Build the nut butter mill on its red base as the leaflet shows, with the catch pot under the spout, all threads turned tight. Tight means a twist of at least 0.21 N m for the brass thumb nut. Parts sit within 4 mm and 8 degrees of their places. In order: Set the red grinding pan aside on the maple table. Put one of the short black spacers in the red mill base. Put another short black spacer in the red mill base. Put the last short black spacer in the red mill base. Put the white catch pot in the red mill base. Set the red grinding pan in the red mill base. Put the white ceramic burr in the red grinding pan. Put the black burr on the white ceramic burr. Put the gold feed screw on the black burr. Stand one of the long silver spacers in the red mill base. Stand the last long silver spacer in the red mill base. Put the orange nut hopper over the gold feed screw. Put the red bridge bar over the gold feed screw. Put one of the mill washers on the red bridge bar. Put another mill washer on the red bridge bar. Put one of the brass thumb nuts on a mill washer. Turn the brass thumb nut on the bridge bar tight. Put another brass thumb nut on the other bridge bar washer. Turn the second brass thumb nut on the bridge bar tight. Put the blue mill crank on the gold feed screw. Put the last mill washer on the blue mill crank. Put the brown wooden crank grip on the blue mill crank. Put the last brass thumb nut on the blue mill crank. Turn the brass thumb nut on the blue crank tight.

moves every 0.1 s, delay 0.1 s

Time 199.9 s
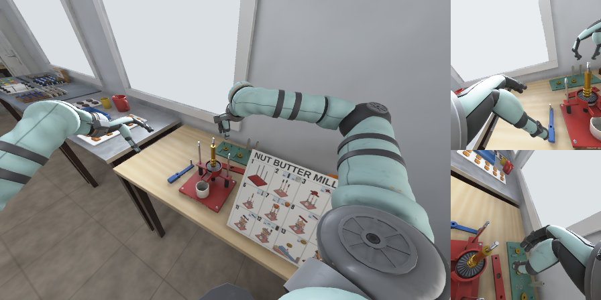C539 R505582379499600503468497595030t513518605i520561606m506560605e583539328 L434576355550586512494517402081t513509603i520413605m505412606e399566258 E466534

R539517532500504500500
R539517532500503500500
R539516532500503500500
R539517532499504499500
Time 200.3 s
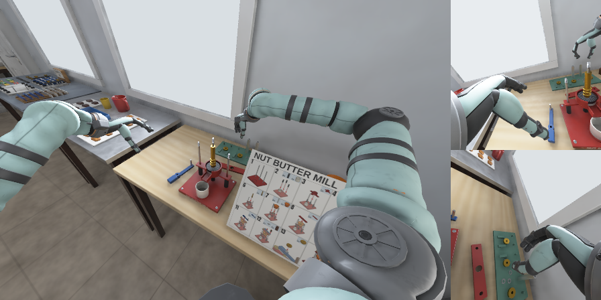C539 R521589392499600502472498596030t513518605i520561606m506560605e588540325 L433576355550586512494517402081t513509603i520413605m505412606e398566258 E466534

R538519532499504499500
R537522531500504500500
R536524529500504500500
R531524526500503500500
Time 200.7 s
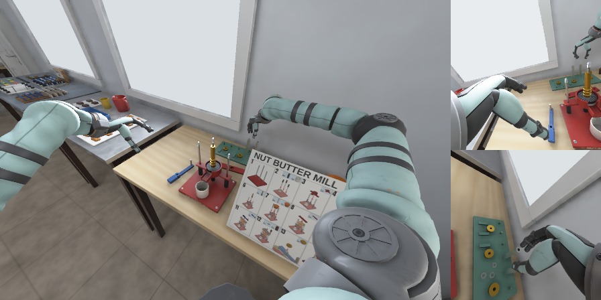C539 R538599406499600500478499598030t513518605i520561606m506560605e589543325 L433576355549586512494517402081t513509603i520413605m505412606e398566258 E466534

R526523521500503499500
R516520513
R506516505
R501508500
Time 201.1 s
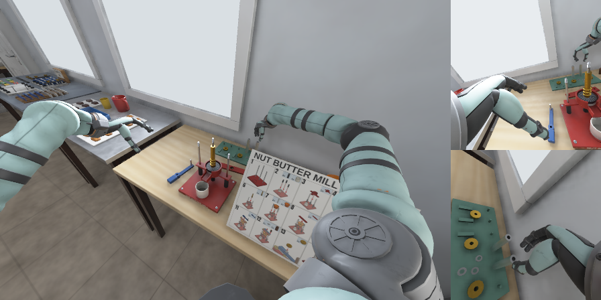C539 R548610415500600500481500598030t513518605i520561606m506560605e586550327 L433576355549586512494517402081t513509603i520413605m505412606e398566258 E466534

hold
hold
R499498498
hold
hold
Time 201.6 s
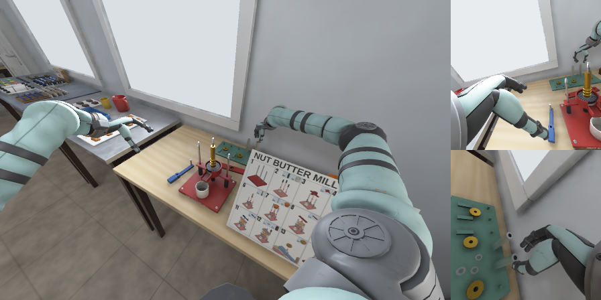C539 R548611415500600500481500598030t513518605i520561606m506560605e586551327 L433576355550586512494517402081t513509603i520413605m505412606e398566258 E466534

hold
R500506498
R500515498
R500520498
R500522498e493509505
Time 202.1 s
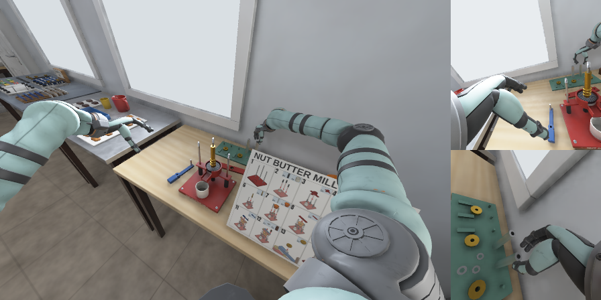C539 R548615415500600500481500598030t513518605i520561606m506560605e586553328 L433576355550586512494517402081t513509603i520413605m505412606e398566258 E466534

R500519498
R499513498
R500506498
hold
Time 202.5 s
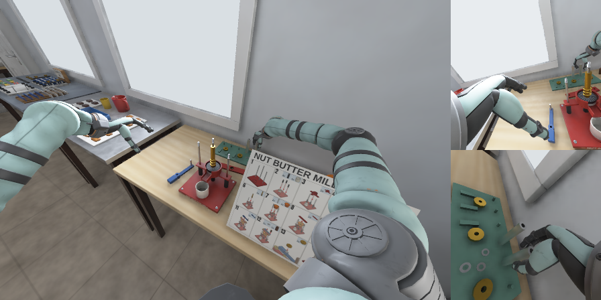C539 R548624414500600500481500598030t513518605i520561606m506560605e584556329 L433576355550586512494517402081t513509603i520413605m505412606e398566258 E466534

hold
hold
Rt500506500i500494500m500496500
hold
Ri500494500m500496501
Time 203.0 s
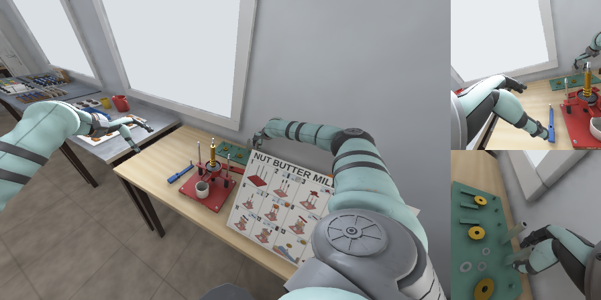C539 R548624415500600500481500598023t513522605i520557606m506558605e584556329 L433576355550586512494517402081t513509603i520413605m505412606e398566258 E466534

Rt500505500i500494500m500496501
Rt500504500i500494500m500495500
Rt500505500i500494500m500494500
Rt500503500i500493500m500494500
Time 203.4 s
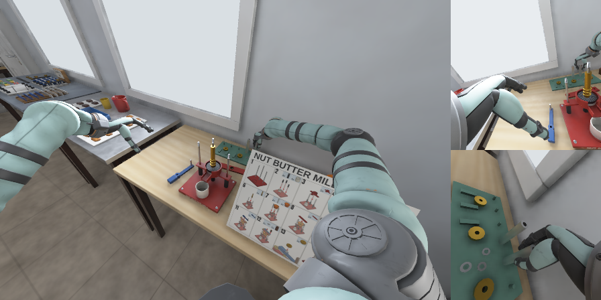C539 R548624415500600500481500598013t513526605i520551606m506552606e584556329 L433576355550586512494517402081t513509603i520413605m505412606e398566258 E466534

Rt500501499i500498499m500498499
Rt500506498i499497498m499498498
Rt501511497i499497498m499497498
Rt501514496i499495498m500496498
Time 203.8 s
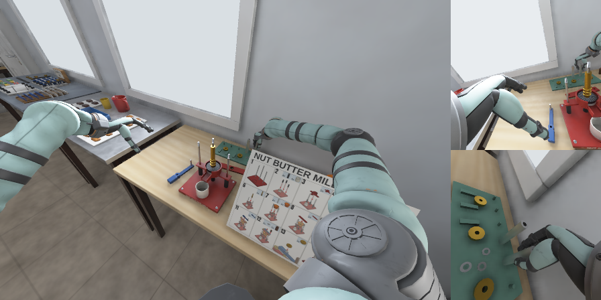C539 R548624415500600500481500598011t512526605i520549605m505551605e584556329 L433576355550586512494517402081t513509603i520413605m505412606e398566258 E466534

Rt501512496
R499496498i499494498m500495498
R499492498
R500487498t501510497
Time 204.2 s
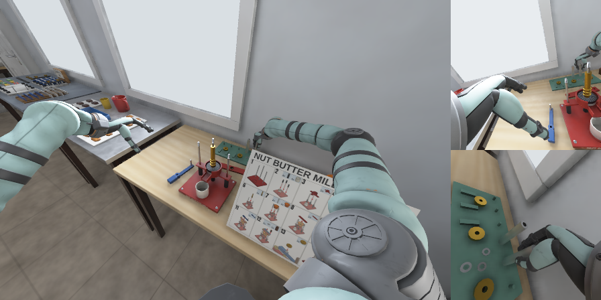C539 R548624414500600500481500598010t512528604i520549605m506552605e584556329 L433576355550586512494517402081t513509603i520413605m505412606e398566258 E466534

R500484499
R500484499500500501500
R500485498
R499488498
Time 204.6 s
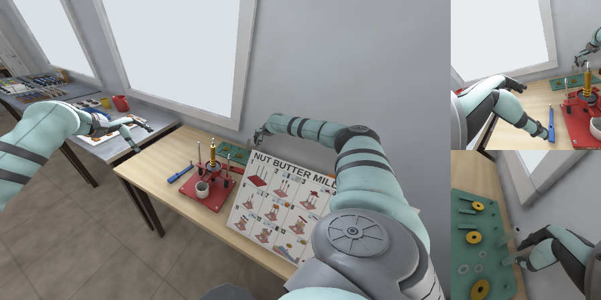C539 R548618415500600500481500598010t512528604i520549605m505552605e585554328 L433576355550586512494517402081t513509603i520413605m505412606e398566258 E466534

hold
R500497498
hold
hold
R493493494500501500500
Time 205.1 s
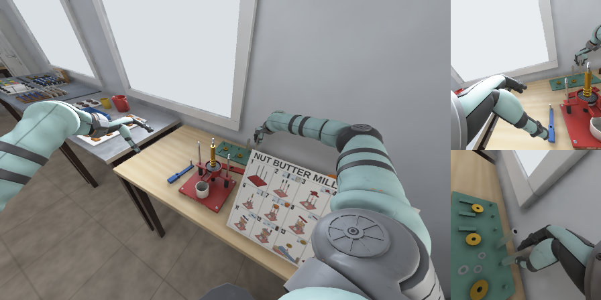C539 R548616415499600500481500598010t512528604i520549605m505552605e586552328 L433576355550586512494517402081t513509603i520413605m505412606e398566258 E466534

R484487490
R475482485501502499500
R468478480
R462474477500503500500
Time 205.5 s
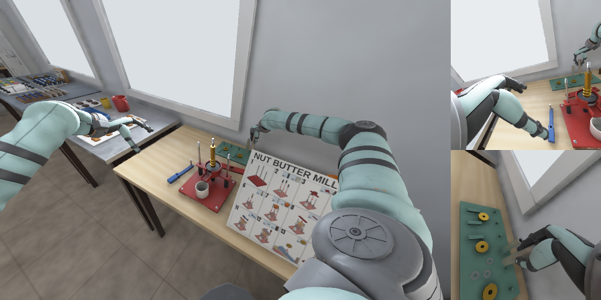C539 R540611410500600501483499599010t512528604i520549605m505552605e586550327 L433576355550586512494517402081t513509603i520413605m505412606e398566258 E466534

R460472476500503500500
R459472476501503500500
R459472476500503500500
R459472477500502499500
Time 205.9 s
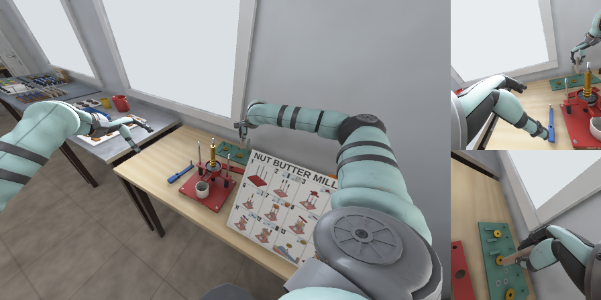C539 R522600401500600502488498599010t512528604i520549605m505552605e583546329 L433576355550586512494517402081t513509603i520413605m505412606e398566258 E466534

R459472476500502499500
R459473476500503500500
R459473476500503500500e473492511
R460472476501503500500e471488510
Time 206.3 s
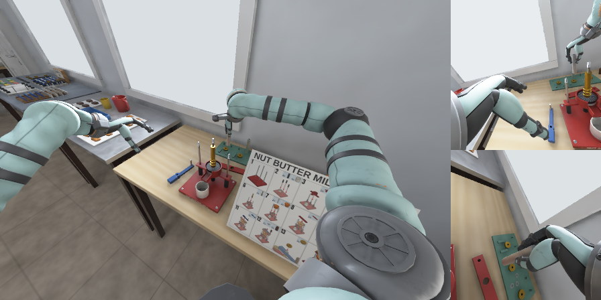C539 R505589391501600502492498600010t512528604i520549605m505552605e575544333 L433576355550586512494517402081t513509603i520413605m505412606e399566258 E466534

R460472475501503499500e466488510
R459472476500503499500e464491509
R459472476500502500500e463489507
R463475478501502500500t502510497m500494497
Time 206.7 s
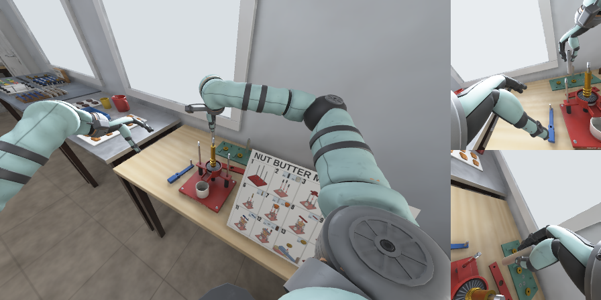C539 R487577381502600503497498600010t512528604i520549605m505552605e562539337 L434576355549586512494517402081t513509603i520413605m505412606e399566258 E466534

R469481481501502499500
R480493487
R491504493
R498506497
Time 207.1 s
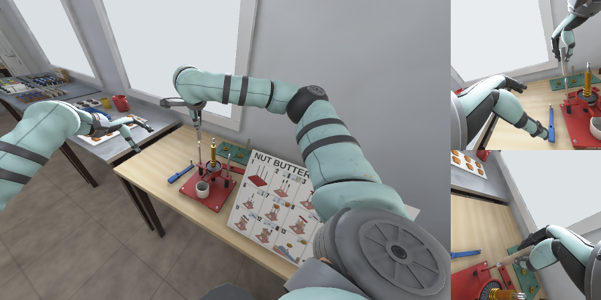C539 R476572375503600504499497600010t513527604i520549605m506551605e550534338 L434576355550586512494517402081t513509603i520413605m505412606e399566258 E466534

hold
hold
hold
hold
R500498498499501502500
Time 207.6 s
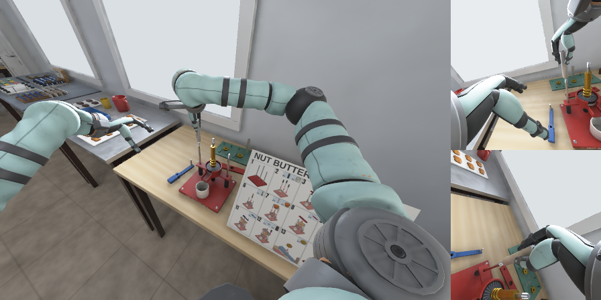C539 R475574375503600503499497600010t513527604i520549605m506551605e549535338 L434576355550586512494517402081t513509603i520413605m505412606e399566258 E466534

R501499498498501503500
R502500498
R501500499
R500501499
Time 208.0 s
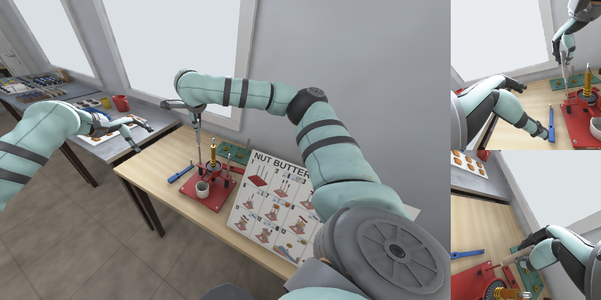C539 R475574374500600501499499600010t513527604i520549605m506551605e550535338 L434576355550586512494517402081t513509603i520413605m505412606e399566258 E466534

R500502498
R500502498
R500501498
R500501498
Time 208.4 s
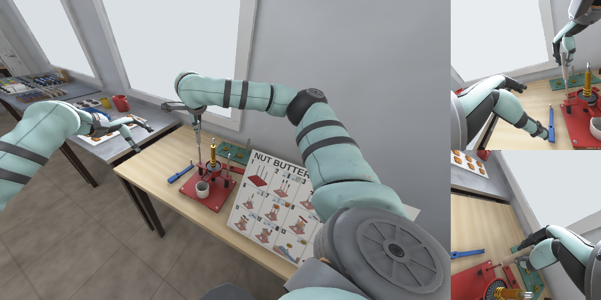C539 R475575375500600502499498600010t513527604i520549605m506551605e550536339 L434576355550586512494517402081t513509603i520413605m505412606e399566258 E466534

hold
hold
hold
hold
R500506499
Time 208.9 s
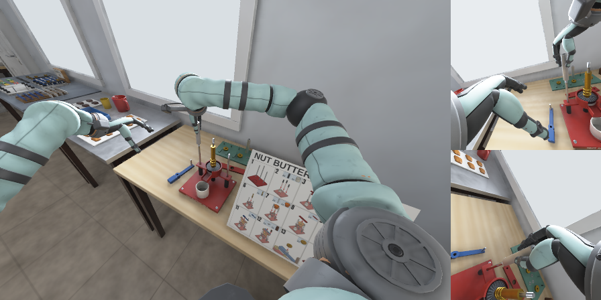C539 R475576374500600501499499600010t513527604i520549605m506551605e550536339 L434576355550586512494517402081t513509603i520413605m505412606e399566258 E466534

R500516499
R500526498
R501533498
R500536498
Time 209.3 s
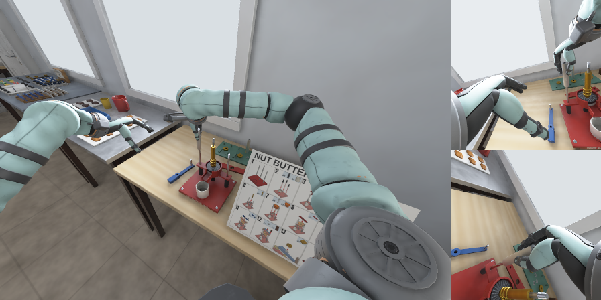C539 R475585374500600501500499600010t513527604i520549605m506551605e550540339 L434576355550586512494517402081t513509603i520413605m505412606e399566258 E466534

R500537498
R500533498
R500526498
R500518498
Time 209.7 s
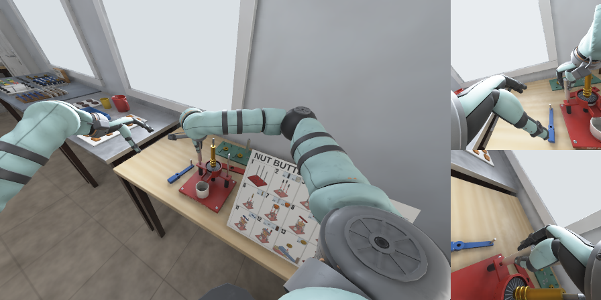C539 R475601374501600501500499600010t513527604i520549605m506551605e550548340 L434576355550586512494517402081t513509603i520413605m505412606e399566258 E466534

R500511498
R500504498
hold
hold
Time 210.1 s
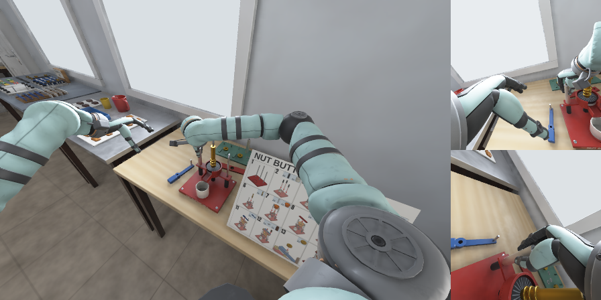C539 R475606374500600502499499600010t513527604i520549605m506551605e550551340 L434576355550586512494517402081t513509603i520413605m505412606e399566258 E466534

Rt500508498i499495499m499496499
Rt500503500i500498500m500499500
Rt500499500i500501500m500501500
Rt500499500
Rt500498499i500502499m500502499
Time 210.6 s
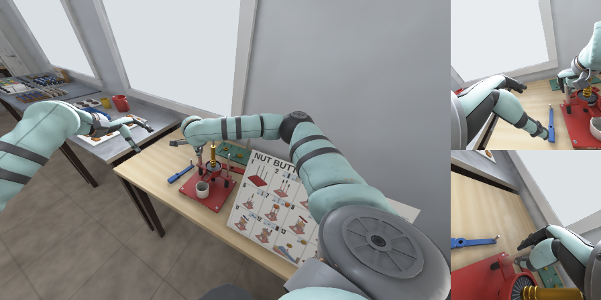C539 R475606374500600502499498600012t513527605i521549606m506552605e550551340 L434576355550586512494517402081t513509603i520413605m505412606e399566258 E466534

Rt500498500i500502500
Rt500494500i500508500m500506500
Rt500493500i500510500m500507500
hold
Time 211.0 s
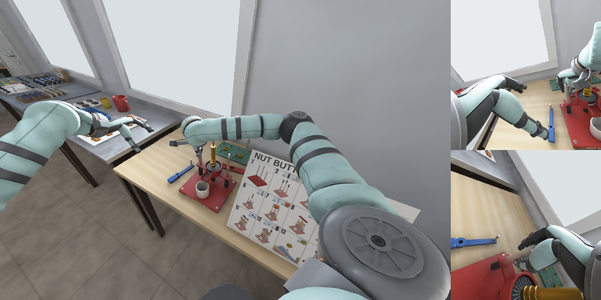C539 R475606374500600501499499600017t513524604i521553606m506555605e550551340 L434576355550586512494517402081t513509603i520413605m505412606e399566258 E466534

Rt500497500i499504500m500503500
hold
hold
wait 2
R500488499
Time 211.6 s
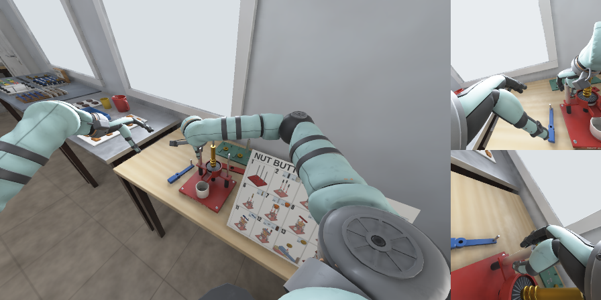C539 R475606374500600501499499600030t513518604i520561605m506561605e550551340 L434576355550586512494517402081t513509603i520413605m505412606e399566258 E466534

R499477499
R499464499
R501457500
R514467509
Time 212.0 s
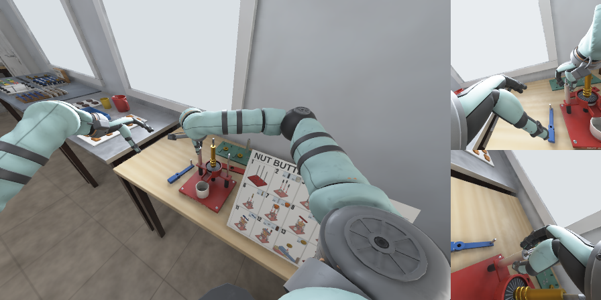C539 R475597375500600502500498600030t513518604i520561605m506561605e550547340 L434576355550586512494517402081t513509603i520413605m505412606e399566258 E466534

R529483521
R539496528
R543503531
R544506532499500500500
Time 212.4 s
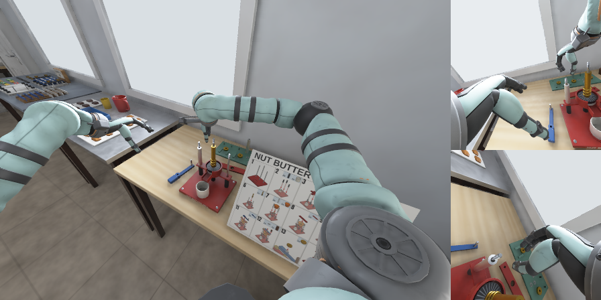C539 R486589383500600501499499600030t513518604i520561605m506561605e559543339 L434576355550586512494517402081t513509603i520413605m505412606e399566258 E466534

R543507531
R543506531
R543506531
R543508531
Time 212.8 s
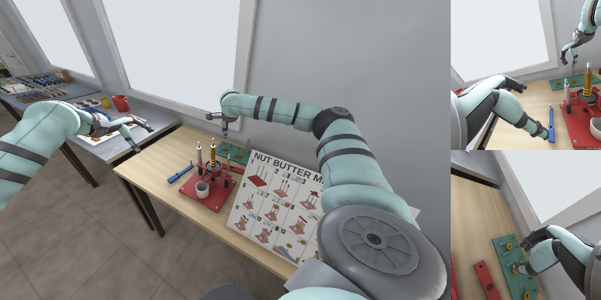C539 R505592397500600500499500600030t513518604i520561605m506561605e570545335 L434576355550586512494517402081t513509603i520413605m505412606e399566258 E466534

R542512530
R541516529
R539520528
R534522524500500500500
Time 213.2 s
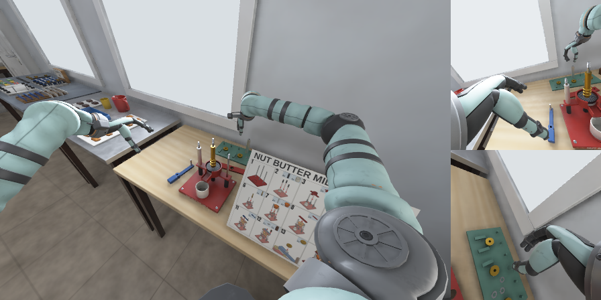C539 R526599413500600500499500600030t513518604i520561605m506561605e576550333 L433576355549586512494517402081t513509603i520413605m505412606e398566258 E466534

R528522520e494511503
R517519512
R507515504
R501508499
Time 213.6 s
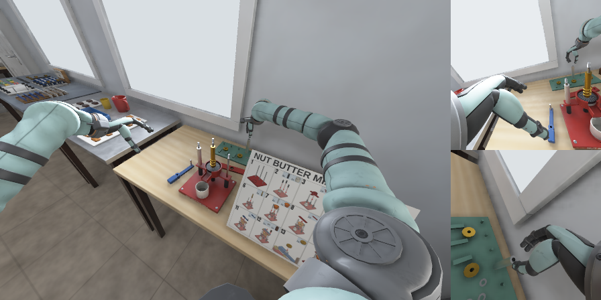C539 R536609420500600499499501600030t513518604i520561605m506561605e575554333 L433576355549586512494517402081t513509603i520413605m505412606e398567258 E466534

hold
R499499498
hold
hold
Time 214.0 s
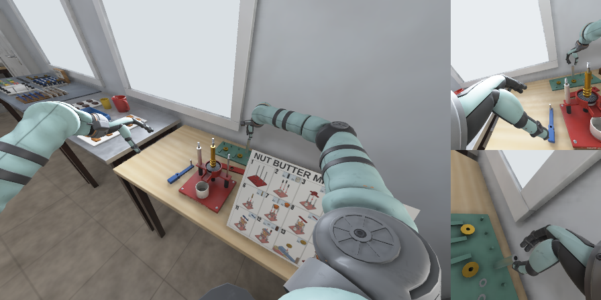C539 R537611421500600500499500600030t513518604i520561605m506561605e575554334 L433576355550586512494517402081t513509603i520413605m505412606e398567258 E466534

hold
R501506498
R502514497501499500500
R501520498
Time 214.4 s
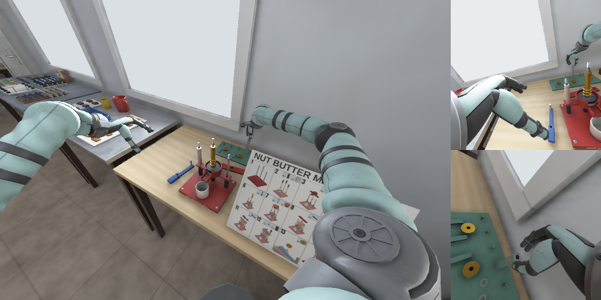C539 R537614421500600500499500600030t513518604i520561605m506561605e575555334 L433576355550586512494517402081t513509603i520413605m505412606e398567258 E466534

R500522498
R499519498
R500514498
R500507498
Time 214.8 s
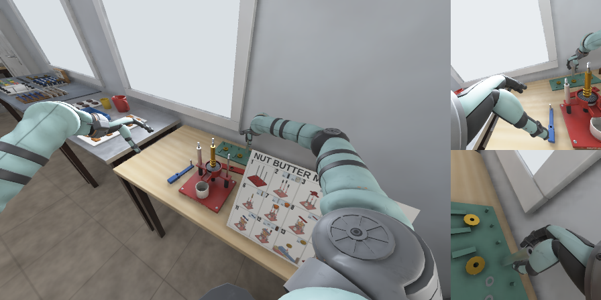C539 R537623420500600500498500600030t513518604i520561605m506561605e574560334 L433576355550586512494517402081t513509603i520413605m505412606e398567258 E466534

hold
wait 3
Rt500503500i500497500m499498500
Rt500506500i500495500m499496500
Ri500495500
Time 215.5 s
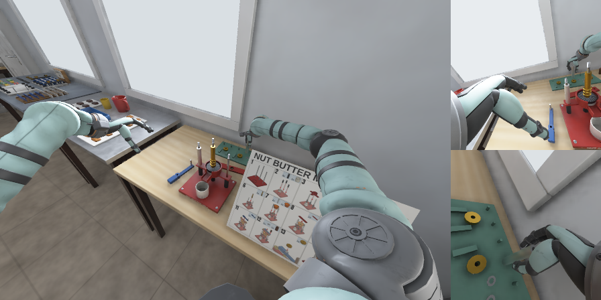C539 R537625420500600500498500600029t513519604i520560605m506560605e573561334 L433576355550586512494517402081t513509603i520413605m505412606e398567258 E466534

Rt500504500i500494500m500496500
Rt500504500i500494500m500496500
Ri500494500m500496501
Rt500503500i500494499m500496500
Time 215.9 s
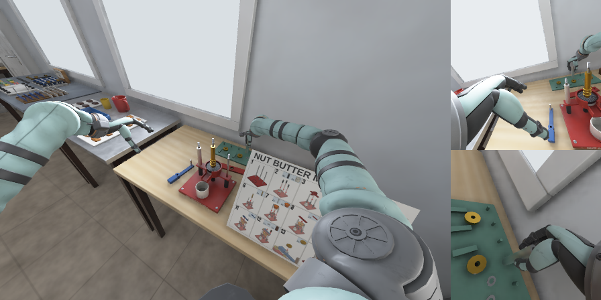C539 R537625420500600500498500600016t513525604i520552606m505555605e573561334 L433576355550586512494517402081t513509603i520413605m505412606e398567258 E466534

Rt500504500i500494500m500495500
Rt500499500i500499500m500495500
Rm500495500
Rt501505498i499497498m500499499
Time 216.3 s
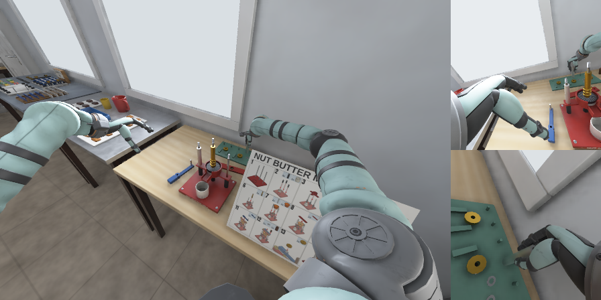C539 R537624420500600500498500600012t512525605i520549606m505550606e573561334 L433576355550586512494517402081t513509603i520413605m505412606e398567258 E466534

Rt501511497i499495498m500499498
R500497498t501510498m500500499
R500493498m500498499
R499489498
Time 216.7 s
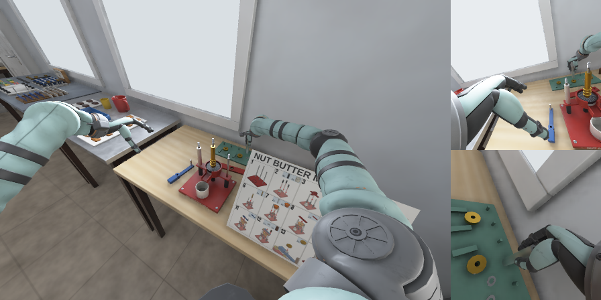C539 R537624420500600500498500600011t512527604i520549605m505551605e573561334 L433576355550586512494517402081t513509603i520413605m505412606e398567258 E466534

R499486498i499495499
R500484498t501508498
R500484498
R500486499i499494498m500497499
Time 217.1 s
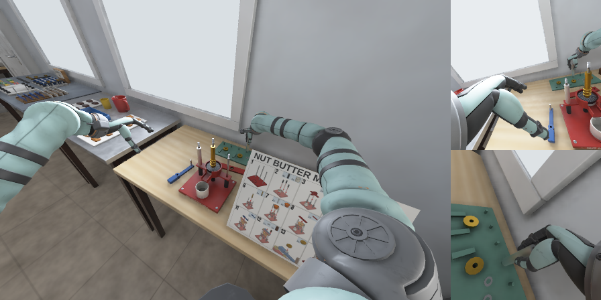C539 R537620420500600501498499600010t512527604i520549606m505551605e574559334 L433576355550586512494517402081t513509603i520413605m505412606e398567258 E466534

R499491499
R499495498
hold
hold
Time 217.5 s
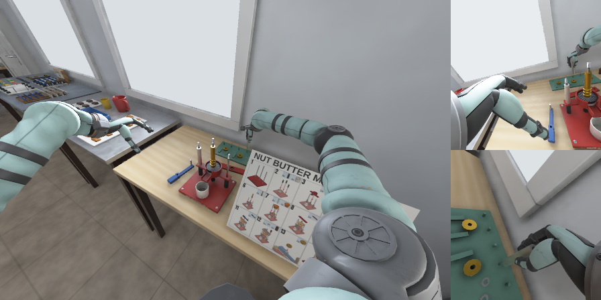C539 R537617420500600500498500600010t512527604i520549606m505551605e575557333 L433576355550586512494517402081t513509603i520413605m505412606e398567258 E466534

R497492492
R493484484500499500500
R488476476501498500500
R485470469501498500500t502509497m500496498
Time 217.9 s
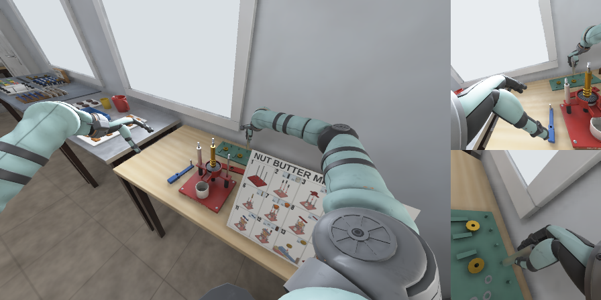C539 R536614417500600500498500600010t512527604i520549606m505551605e577555332 L433576355550586512494517402081t513509603i520413605m505412606e398567258 E466534

R483466464501497501500t502510497i499494498
R481465462501497501500t502511497i499493498
R480464462500497500500
R480463462500496500500
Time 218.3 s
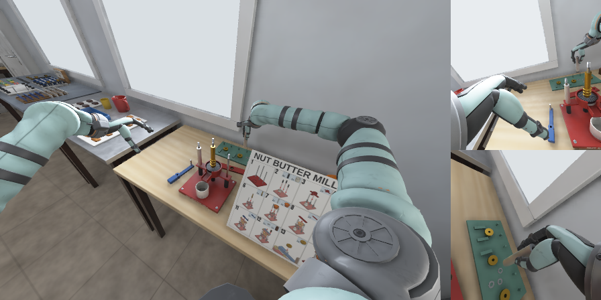C539 R528601404499600503494497600010t512527604i521549606m505550605e585546328 L433576355550586512494517402081t513509603i520413605m505412606e398567258 E466534

R481464461501496501500
R481466460501497501500
R480467458500497500500
R480469457500497500500
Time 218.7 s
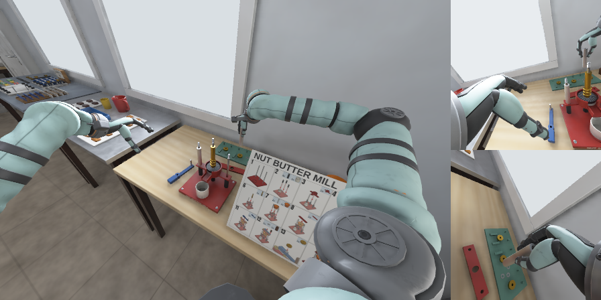C539 R520586387498600505489495599009t512527604i521549606m505550605e588539324 L433576355550586512494517402081t513509603i520413605m505412606e398567258 E466534

R479473456500497501500
R479476455501497501500
R481479457501497500500e493490502
R484484462500497500500
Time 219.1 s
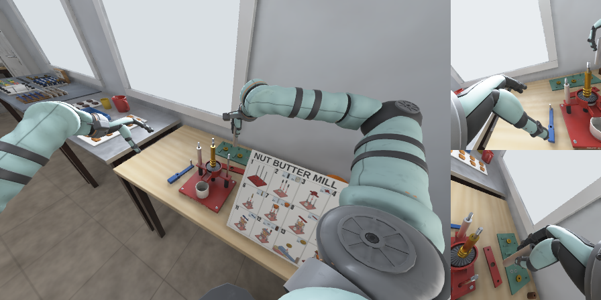C539 R511575369497600507485493599009t512528604i521549606m505550605e588535323 L433576356550586512494517402081t513509603i520413605m505412606e399567258 E466534

R489496475
R495506487
R498506495t502508498m500497499
Rt502507498i498494497m500498499
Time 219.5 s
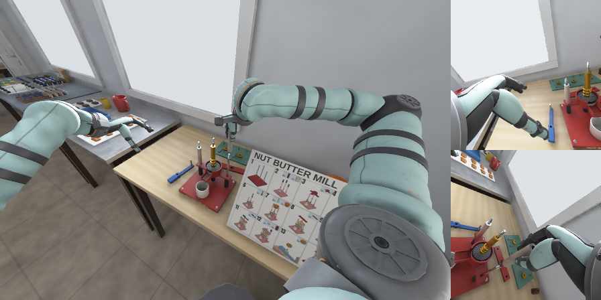C539 R506573358497600507482492598009t512527604i521549606m505550605e587533324 L434576356550586512494517402081t513509603i520413605m505412606e399566259 E466534

hold
Ri498494498
hold
hold
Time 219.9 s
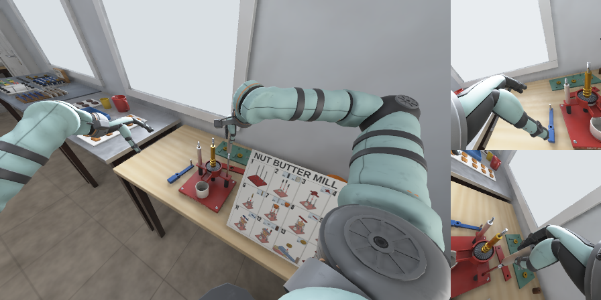C539 R506573358497600507482493598010t513527604i521549605m505550605e586533324 L434576355549586512494517402081t513509603i520413605m505412606e399566258 E466534

hold
R500498498499499500500
R499498497497499499500
R499498497496500499500
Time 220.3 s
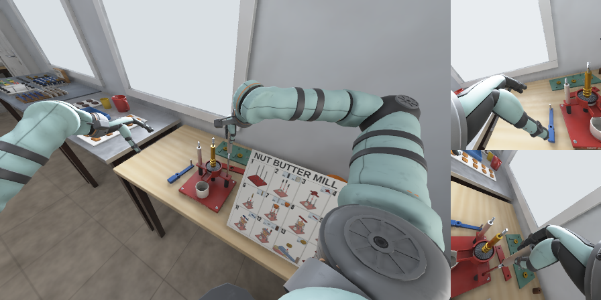C539 R506573358497600506481494598010t513527604i520549606m505550605e587533324 L433576355550586512494517402081t513509603i520413605m505412606e399566258 E466534

R499498498496500499500
hold
R500498498
hold
